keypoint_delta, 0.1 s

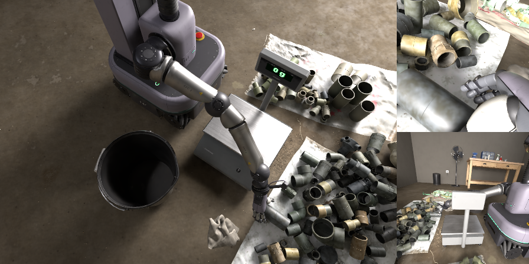R 267 1085 99, 51 85 -17, -47 10 -88, 78, tips 13 -6 104, 18 84 106, 3 85 105, -11 85 102. Camera 1136, -1 93 38, 100 1 0

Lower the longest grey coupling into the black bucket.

R500517500498500496502499503t500501500i500500500
